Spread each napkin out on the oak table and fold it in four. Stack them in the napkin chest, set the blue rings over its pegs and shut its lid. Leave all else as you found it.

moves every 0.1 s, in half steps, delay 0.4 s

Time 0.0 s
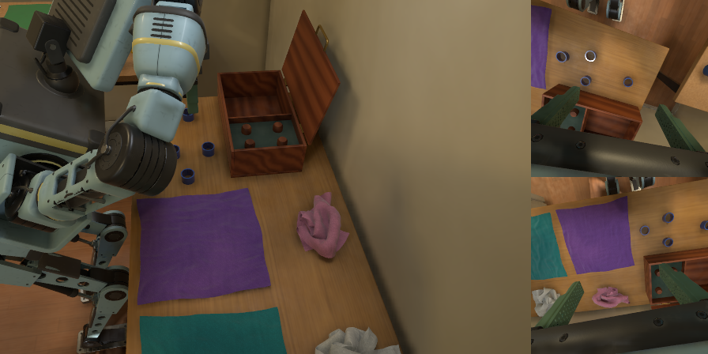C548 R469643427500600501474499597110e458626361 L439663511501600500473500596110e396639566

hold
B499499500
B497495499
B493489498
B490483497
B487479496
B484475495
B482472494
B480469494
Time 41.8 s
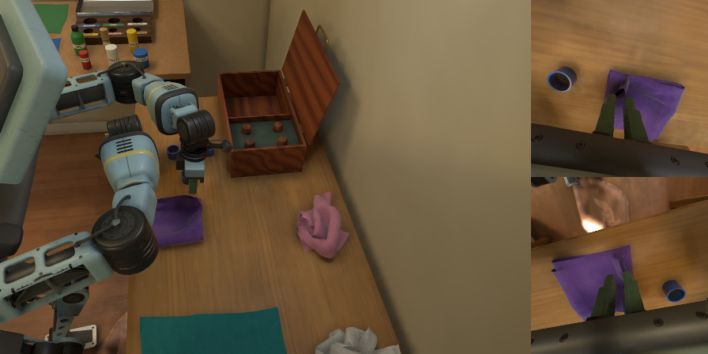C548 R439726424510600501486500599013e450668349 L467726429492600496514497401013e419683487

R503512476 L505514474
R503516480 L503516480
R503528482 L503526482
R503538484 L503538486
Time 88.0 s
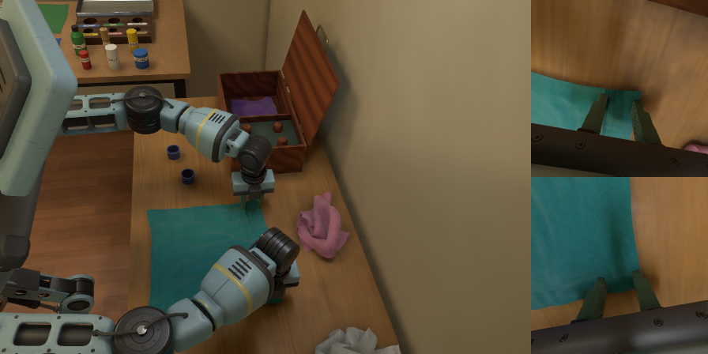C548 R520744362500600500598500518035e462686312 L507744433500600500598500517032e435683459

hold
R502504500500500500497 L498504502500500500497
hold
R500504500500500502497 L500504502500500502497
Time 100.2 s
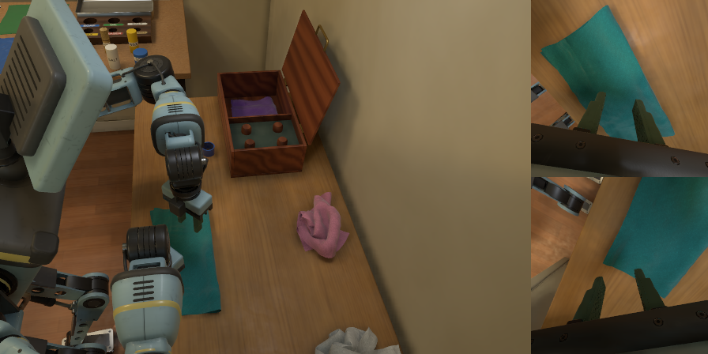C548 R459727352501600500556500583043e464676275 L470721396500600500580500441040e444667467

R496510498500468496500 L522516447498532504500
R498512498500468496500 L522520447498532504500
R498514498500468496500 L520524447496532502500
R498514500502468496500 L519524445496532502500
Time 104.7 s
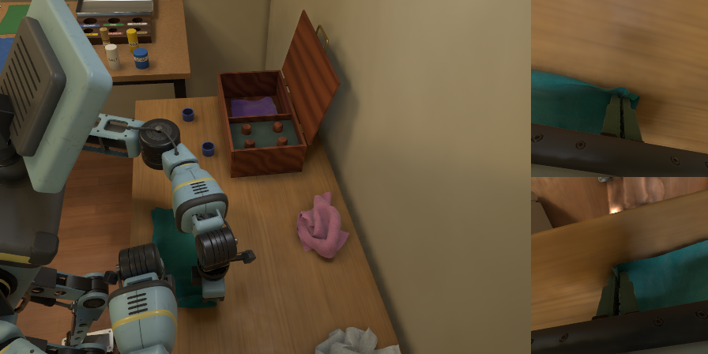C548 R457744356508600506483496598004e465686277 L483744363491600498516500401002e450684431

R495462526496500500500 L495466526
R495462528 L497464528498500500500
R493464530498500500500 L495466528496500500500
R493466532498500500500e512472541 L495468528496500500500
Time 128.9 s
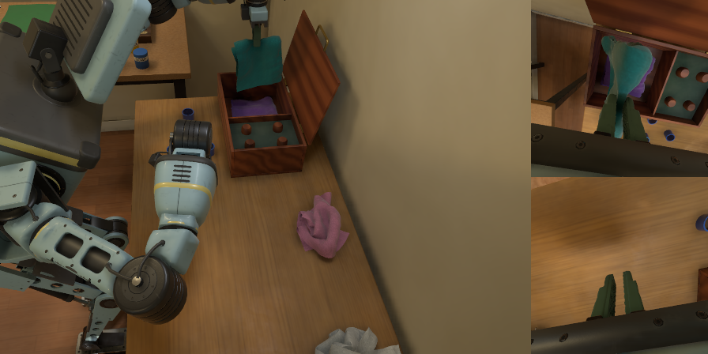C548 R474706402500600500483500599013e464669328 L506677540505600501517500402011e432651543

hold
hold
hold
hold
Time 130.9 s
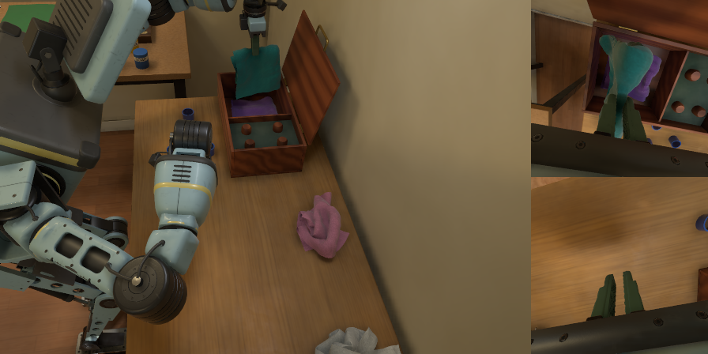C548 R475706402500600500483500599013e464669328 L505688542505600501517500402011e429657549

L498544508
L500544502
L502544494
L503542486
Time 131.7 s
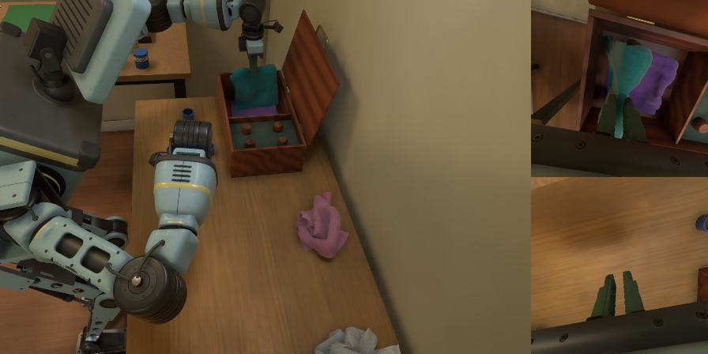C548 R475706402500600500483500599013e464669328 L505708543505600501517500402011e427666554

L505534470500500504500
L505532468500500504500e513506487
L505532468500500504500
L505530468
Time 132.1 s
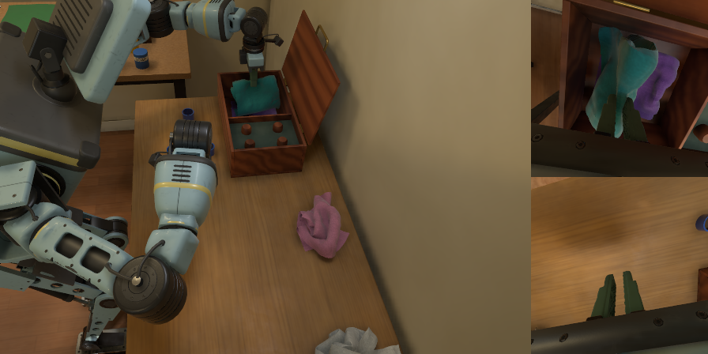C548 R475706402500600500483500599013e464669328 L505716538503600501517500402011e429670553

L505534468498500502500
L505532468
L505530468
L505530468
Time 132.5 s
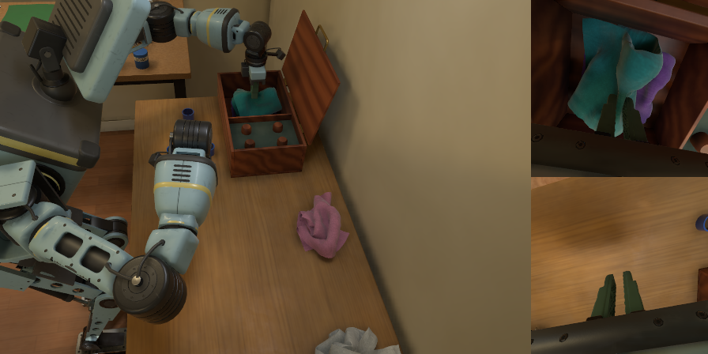C548 R475706402500600500483500599013e464669328 L507724530500600500517500402011e432672550

L505526468
L505520472
L503516476
L503512482
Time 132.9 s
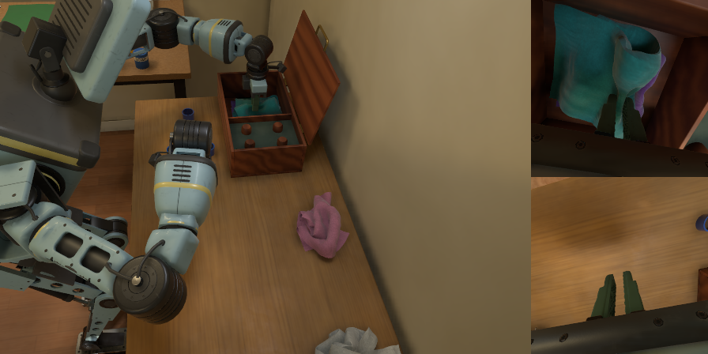C548 R474706402500600500483500599013e464669328 L508731523500600500517500402011e435675547

L502506490
hold
hold
L500500500500500500525
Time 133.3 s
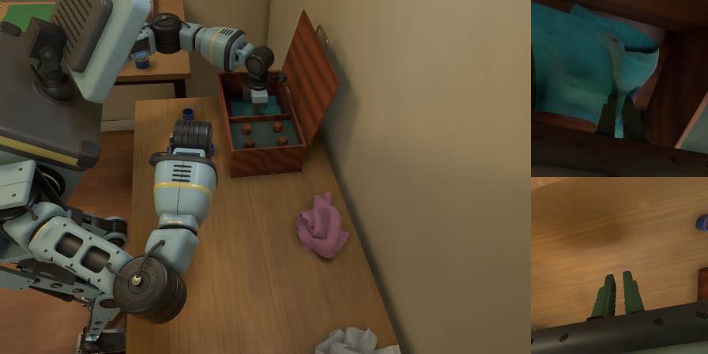C548 R475706402500600500483500599013e464669328 L509734519500600500517500402011e437677545

hold
hold
hold
hold
hold
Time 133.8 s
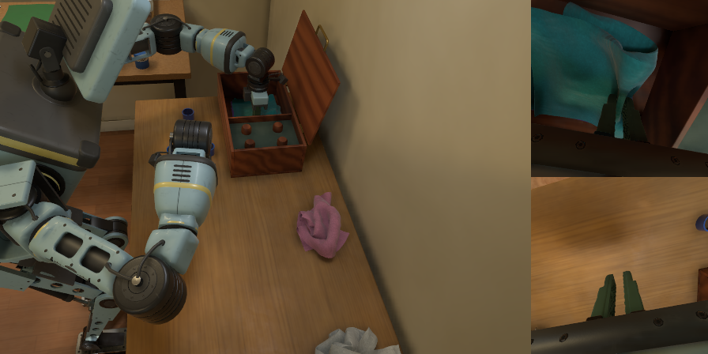C548 R474705402500600500483500599013e464669328 L509734518500600500517500402020e437678545

hold
L500494496
L502486492
L502472492
L500458498e500472498
L500440500
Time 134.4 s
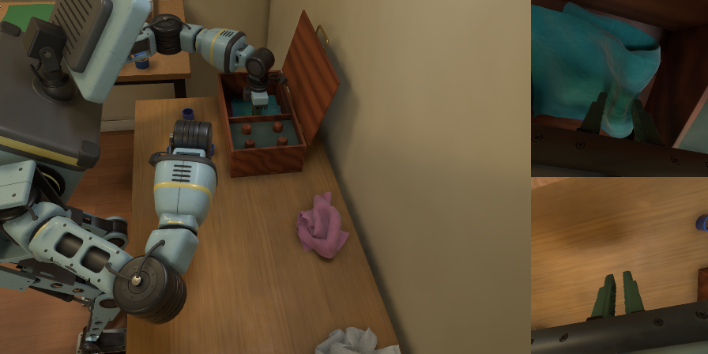C548 R475706402500600500483500599013e464669328 L509734518500600500518500402036e437677545

L500426500
L500418500
L500414500
L502416496
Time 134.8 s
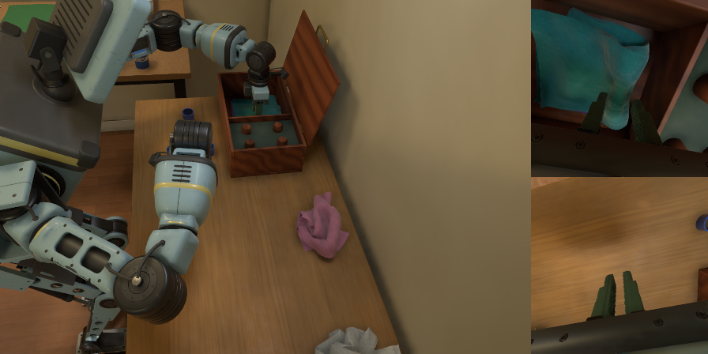C548 R474706402500600500483500599013e464669328 L509725517500600500518500402036e437672544

L502422490e505458478
L503440488e507466478
L502462490e503476484
L500484494e502488492
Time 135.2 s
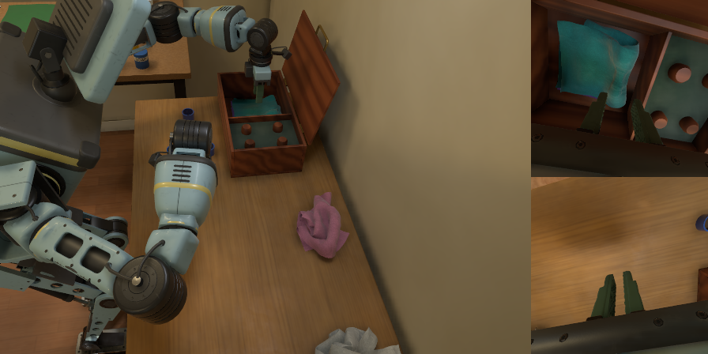C548 R474705402500600500483500599013e464669328 L509706517500600500518500402036e438664542

Le502498498
L500500500
hold
R500500500500500500517 L500500498502500500494
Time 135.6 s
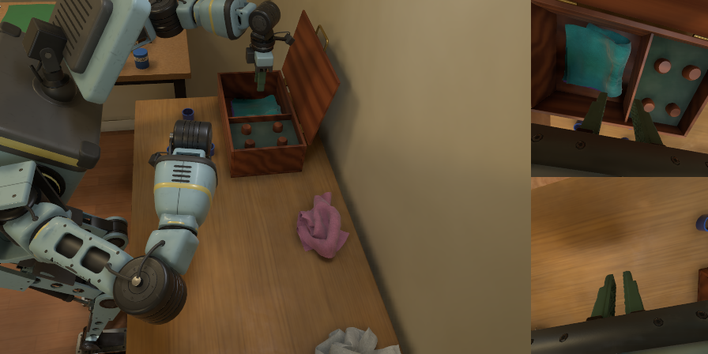C548 R475705402500600500483500599013e464669328 L510697515500600500517500402036e438659538

R504502504 L494500494502494500500
R508502508500498500500 L491500488500486500500
R512504511 L487498483500478500500
R513506513500498500500 L483498479500474500500
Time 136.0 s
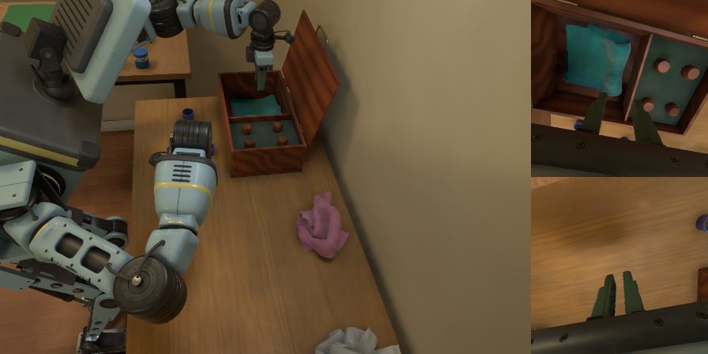C548 R475706402500600500483500599023e464669328 L510697514500600500518500402031e439659538

R513506515500496500500 L481498475500472500500
R513506515 L481498475500470500500
R513506515500498500500 L481498475500470500500
R515506515500496500500 L481498475500470500500
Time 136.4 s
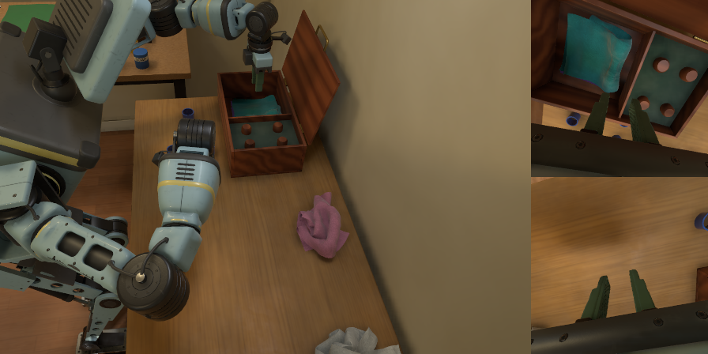C548 R477706404500600500482500598030e466670330 L507696511500600500532500405030e438659539

R515506515 L481498475500470502500e492490504
R515506515500498500500 L483498477498470502500
R513506515500496500500 L483498479500470500500
R513508515 L483500479500470500500
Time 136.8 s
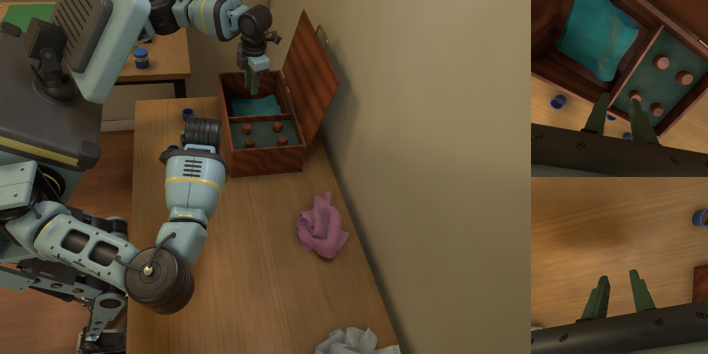C548 R480708408500600500479500598030e468670334 L502696505500600500556500417030e437658541

R513506513500498500500 L487500479500470500500
R513506513500496500500 L487500479500470500500
R513506513 L487500481500470500500
R514506511500498498500 L489500483500470500500
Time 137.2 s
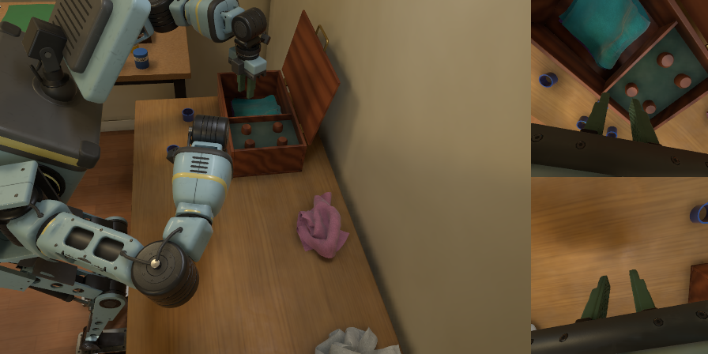C548 R483709410500600500477500597030e469671337 L499696500500600500571500430030e436657541

R514506511500496500500 L489500483500472500500e498490498
R513506513500494500500 L489500483500472502500e498488496
R514506511500494500500 L491500484500470500500
R512506511500494500500 L491502484500470500500
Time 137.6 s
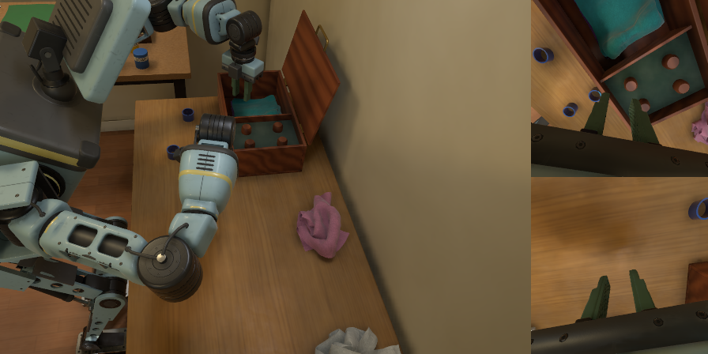C548 R486710413500600500475500597030e471672340 L496696496500600500586500448030e435656541

R512506511500494500500 L491502486500470500500
R512506511500494500500 L491504486500470500500
R514506511500494500500 L491504486500470500500
R514506511500494500500 L491504486500470500500
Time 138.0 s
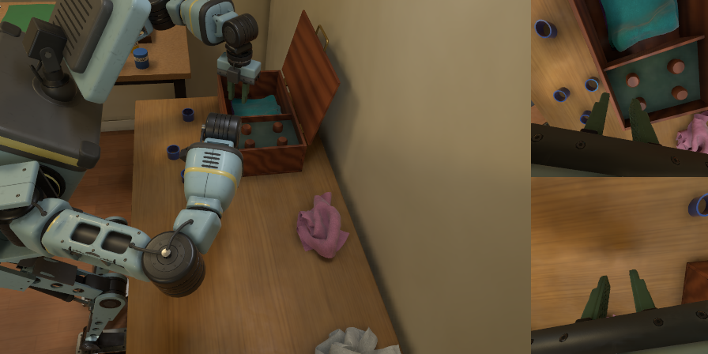C548 R490712416500600500470500595030e472672343 L493696492500600500596500472030e435654541

R512506511500494500500 L491504486500470500500
R512506511500494498500 L491506486500470500500e498492498
R512506511500494498500 L493506488500470500500e498488496
R512506509500494500500 L493506488500470502500
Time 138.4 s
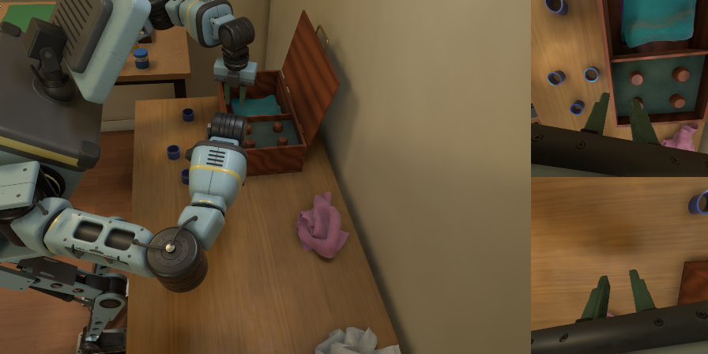C548 R492713418499600500466500594030e473673346 L491697489500600500600500492030e435654540

R512506509500494500500 L493506488500472502500
R512506511500494500500 L493508488500472500500
R512506511500494500500 L493508488500470500500
R512506509500494500500 L494508490500470500500
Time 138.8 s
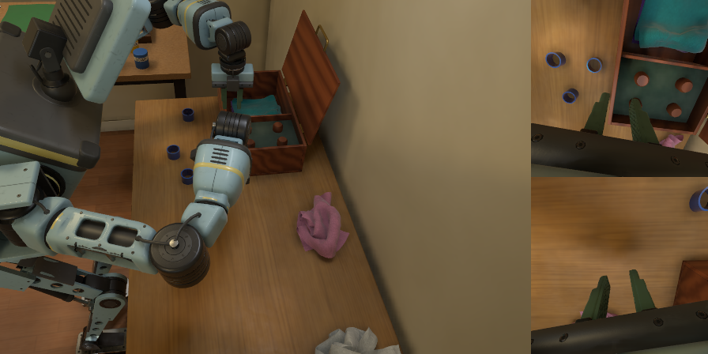C548 R495714420500600500461500592030e474674348 L490698486500600500599500516030e435652539

R512506509500494500500 L494508490500470500500
R512506509500494500500 L494508490500470500500
R512506509500494500500 L496510490500470500500
R510506508500494500500 L496510492500470500500e500494496
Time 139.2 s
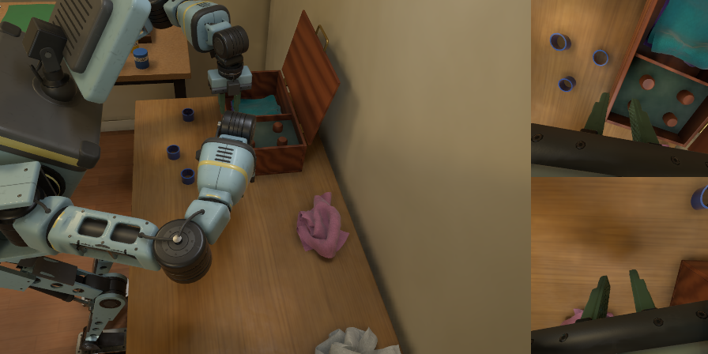C548 R498716422500600499457500590030e474674351 L488700484500600500591500540030e436652539

R510506506500494500500 L496508494500472500500e498492498
R508506506 L498506494500476500500e500498498
R508504504502496500500 L498506496500482500500
R506502502 L498506498500486500500
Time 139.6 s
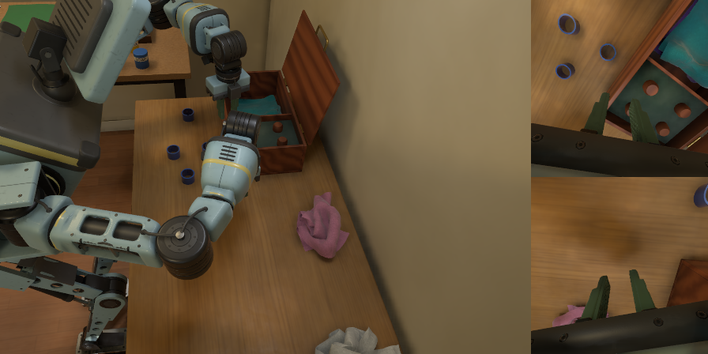C548 R500717424500600499453500588030e475675353 L487702482500600500580500560030e436652538

L500502498500492500500
hold
R500500500 L500500500
hold
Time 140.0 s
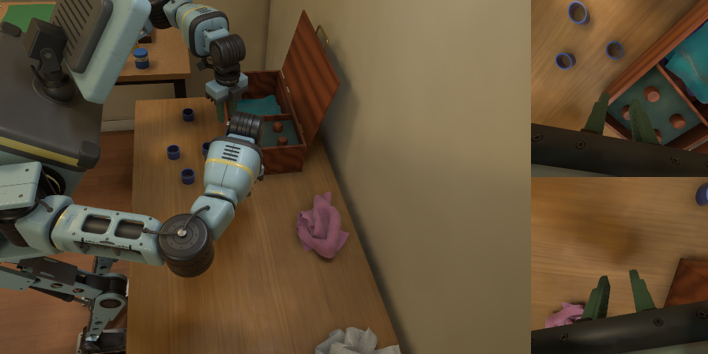C548 R502718425499600500450500587030e475676354 L487703481500600500572500570030e436652538

hold
B501497500
B502492500
B503487500
B504482500
B505477500
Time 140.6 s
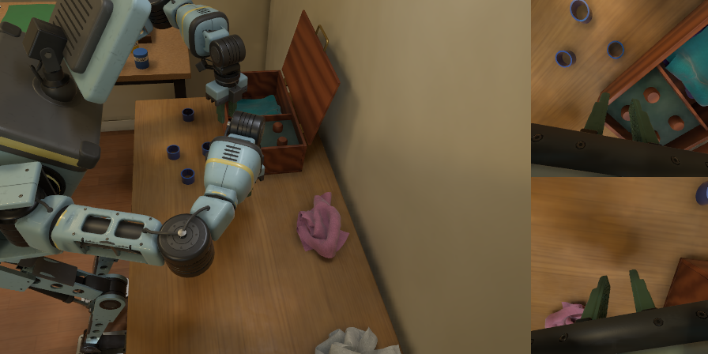C548 R502718425500600500450500587030e476676354 L487703480500600500571500571030e436652538

B506473500
B508470500
B508468500
B508466500
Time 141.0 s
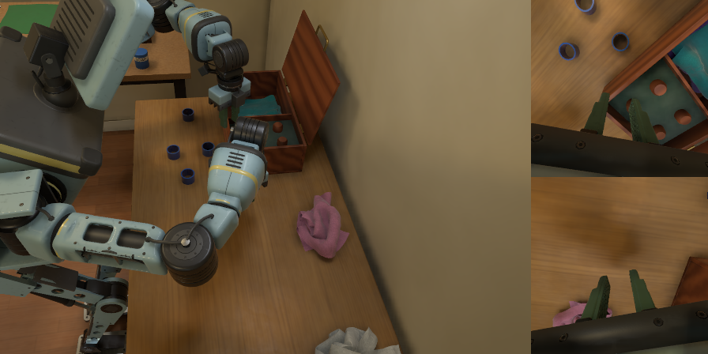C548 R505718418500600500450500587030e479676347 L490703473500600500571500570030e439652530

B509464500
B509464500
B509465500
B508467500
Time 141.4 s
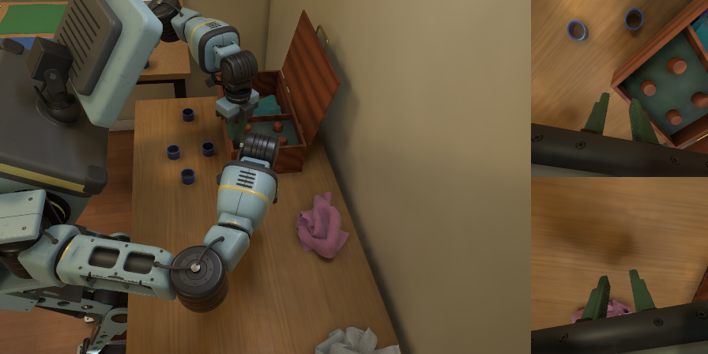C548 R511718404500600500450500587030e485676333 L496703460500600500571500570030e445652517

B507469500
B507471500
B506475500
B505479500
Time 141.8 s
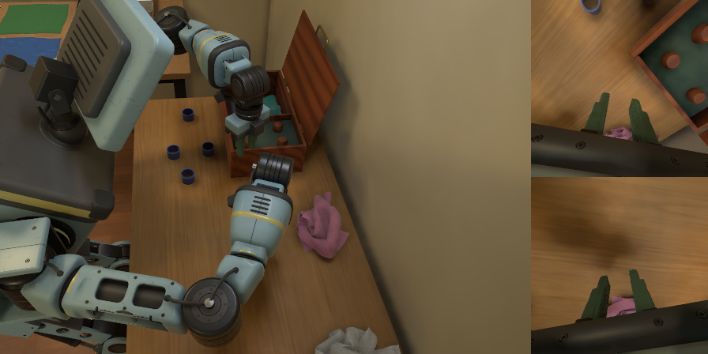C548 R519718388500600500450500587030e492676319 L504703443500600500571500570030e452652502

B504484500
B503489500
B502494500
R500500502
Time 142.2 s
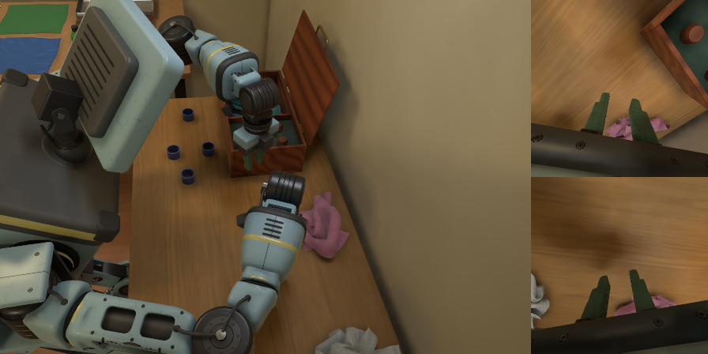C548 R523718378500600500450499587030e496676308 L508703433500600500571500570030e457652492

hold
hold
hold
hold
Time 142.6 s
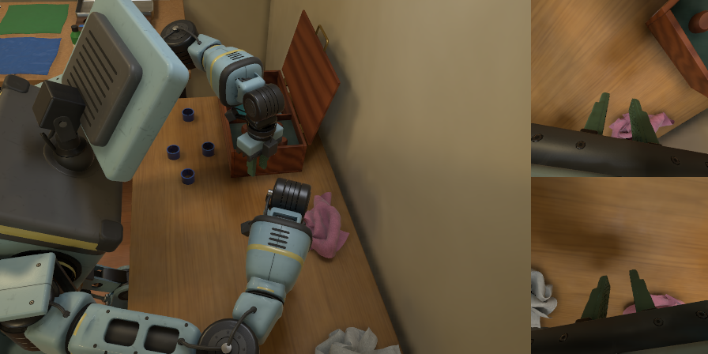C548 R524718376500600500450499587030e498676305 L510703431500600500571500570030e459652489

L516508493500492500496
L535518488500484500500
L549532480500476500500
L559540477500470500500
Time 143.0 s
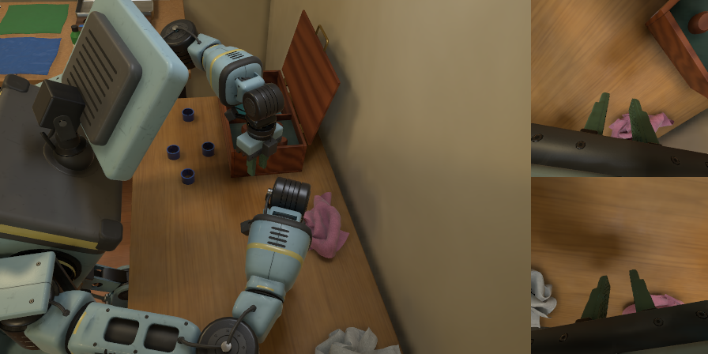C548 R524718376500600500450500587030e498676305 L510703431500600500570500571030e458652489

L561544477500468500500
L559548479500466498500
L557552479500466498500e531528445
L555554480500468500500e527528443
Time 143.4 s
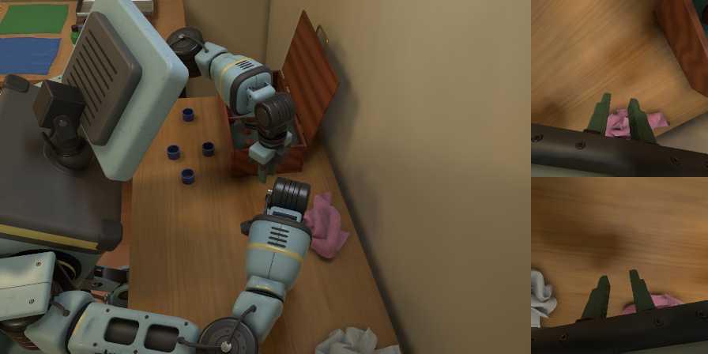C548 R524718376500600500450500587030e498676305 L519709427500600500558500582026e464656481

L553558480500468498500
L549558482500468498500
L537550488500474498500
L524536491500484498500
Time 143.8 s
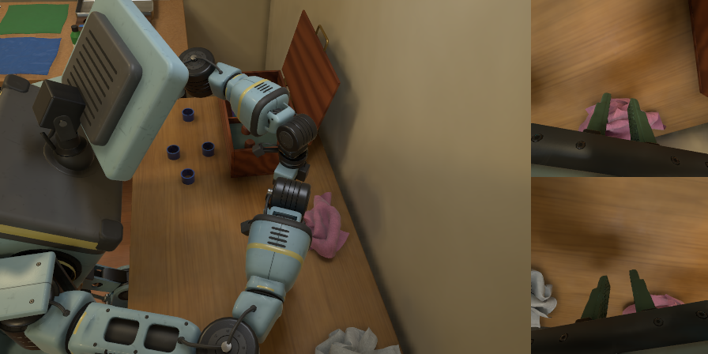C548 R524718376500600500450500587030e498676305 L532721423499600500535501594026e471662469

L512516497500492500500
hold
hold
L500500500
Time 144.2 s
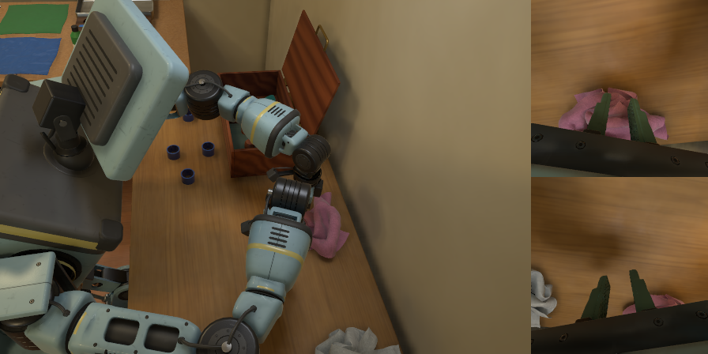C548 R524718376500600500450500587030e498676305 L541731420500600500517500599026e474670459

hold
L500510500
L500520500
L502530502
L502536502
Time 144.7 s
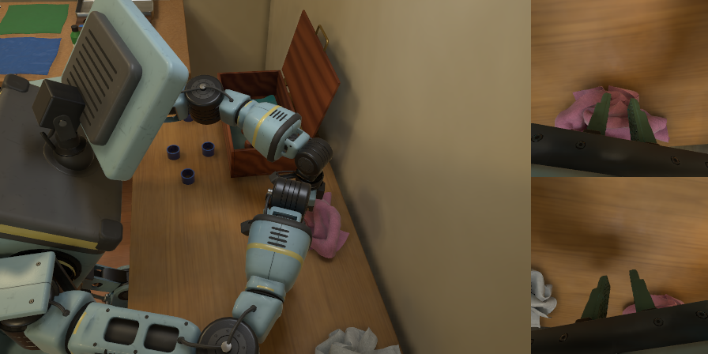C548 R524718376500600500450500587030e498676305 L541732420500600500515500599026e475671458

L500540500
L500538500
L500532500
L500520500
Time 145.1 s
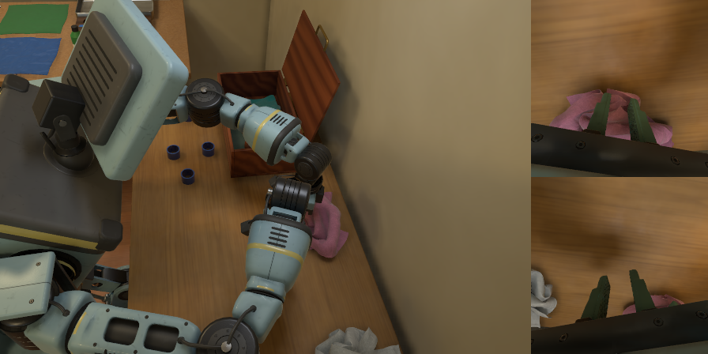C548 R524718376500600500450500587030e498676305 L541739420500600500515500599026e475674458

L500512500
Le500498498
L500510502
hold
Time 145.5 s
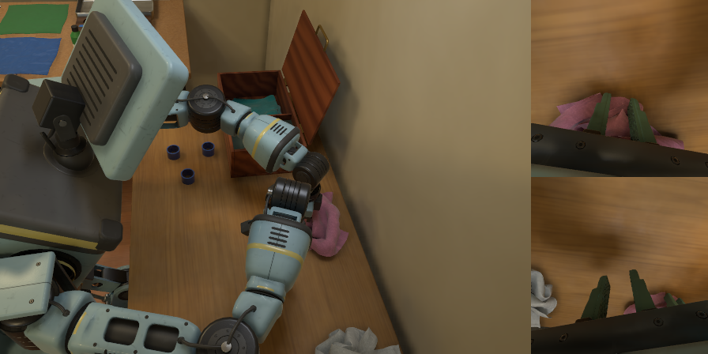C548 R524718376500600500450500587030e498676305 L541744420500600500515500599026e475678457

hold
L492508504
L484506503
L476506505
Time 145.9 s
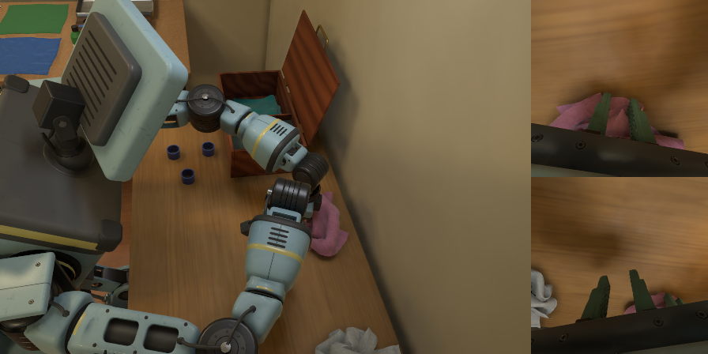C548 R524718376500600500450500587030e498676305 L541744420500600500515500599026e475677457

L470506507
L468506507
L468506507
L466504506
